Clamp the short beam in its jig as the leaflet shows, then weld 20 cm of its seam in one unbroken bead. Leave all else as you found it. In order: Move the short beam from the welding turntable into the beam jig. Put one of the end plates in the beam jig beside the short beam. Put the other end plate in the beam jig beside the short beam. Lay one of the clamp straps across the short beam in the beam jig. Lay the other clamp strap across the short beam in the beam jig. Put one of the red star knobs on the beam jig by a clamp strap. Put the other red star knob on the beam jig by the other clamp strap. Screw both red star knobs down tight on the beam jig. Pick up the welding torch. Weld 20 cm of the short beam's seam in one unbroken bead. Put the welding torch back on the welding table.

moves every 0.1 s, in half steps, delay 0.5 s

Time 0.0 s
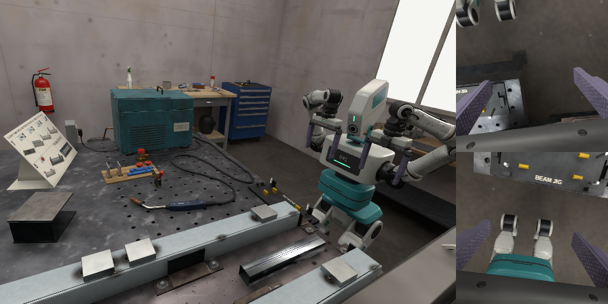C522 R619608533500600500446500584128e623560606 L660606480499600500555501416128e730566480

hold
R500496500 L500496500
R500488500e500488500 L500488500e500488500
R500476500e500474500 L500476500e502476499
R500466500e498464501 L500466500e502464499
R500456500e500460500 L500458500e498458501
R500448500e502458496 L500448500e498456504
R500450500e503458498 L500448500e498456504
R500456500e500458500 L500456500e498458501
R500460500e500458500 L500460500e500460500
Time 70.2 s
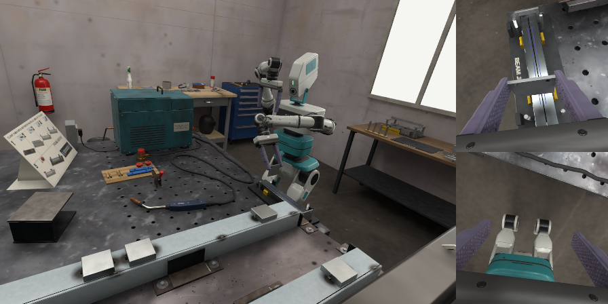C522 R568585639500600500435500576128e562538712 L569639549535573442413502451070e618584590

L498500504
hold
hold
L508502493499500498500
L516508484
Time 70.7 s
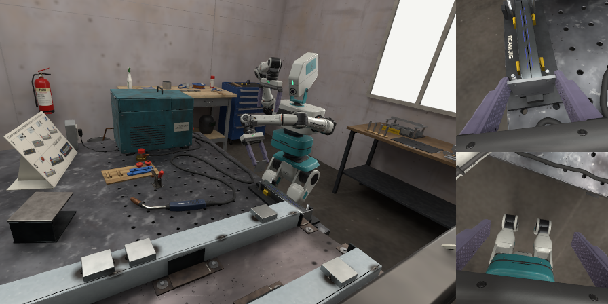C522 R568585639500600500435500576128e562538712 L558643563536570438413500450070e608588601

L522518478500498500500
L523526480500498500500
L515532486
L506534494
L500532500
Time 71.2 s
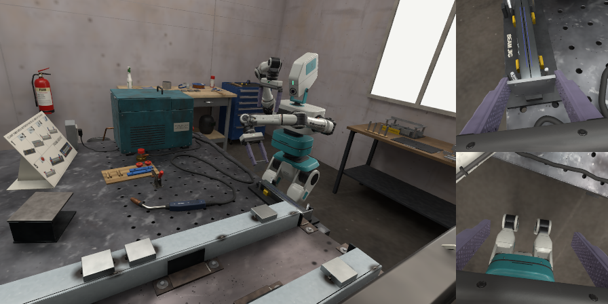C522 R568585639501600500435500576128e562538712 L559643562536569438413500450070e609588599

L500528500
L502526499
L501524497
L501522497
L500524500
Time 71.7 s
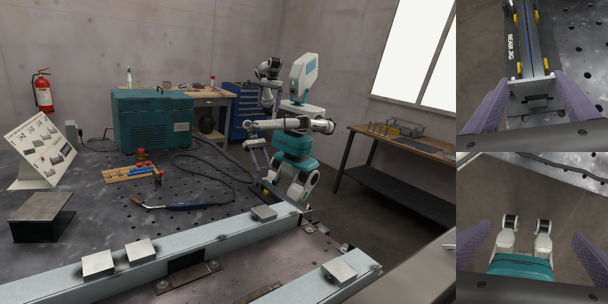C522 R568585639501600500435500576128e562538712 L562651558537569438414500449070e612592595

L500520500
L500512500e497502502
Le497496502
L501500502
L500500500
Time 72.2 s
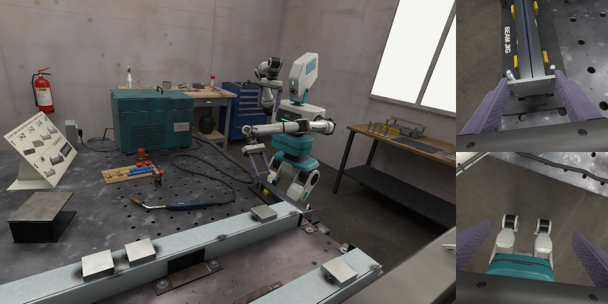C522 R568585639501600500435500576128e562538712 L563659558537569438414500449070e611596595

hold
hold
L501502502
L501506502
L500508500
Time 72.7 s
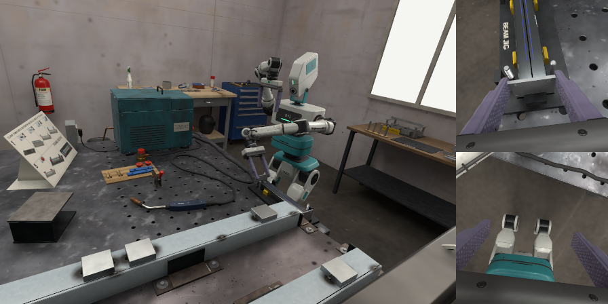C522 R569585639500600500435500576128e562537712 L563661558537569438414500449070e611596595

L500510500
L500510500498498501500
L500512500
L500510500500500500500
L500508500
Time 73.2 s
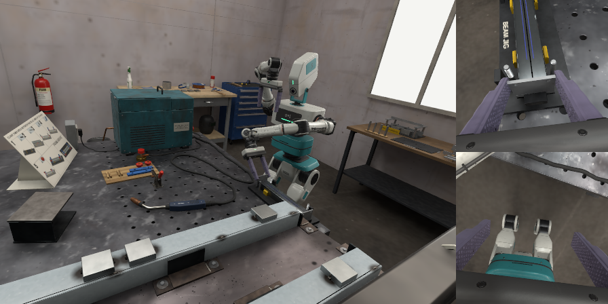C522 R569585639501600500435500576128e562537712 L563662558537569438414500449070e611597595

hold
hold
L500502500500500500510
hold
hold
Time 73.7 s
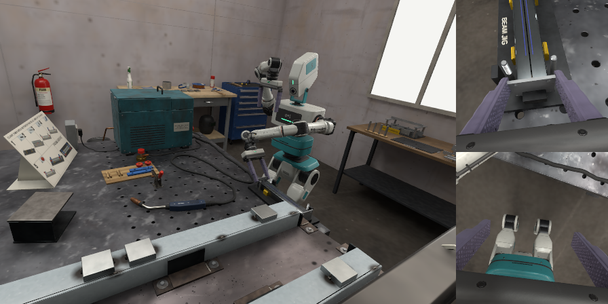C522 R568585639501600500435500576128e562537712 L563665558537569438414500449070e610599595

hold
hold
hold
L500496500
L500490500
L501476497
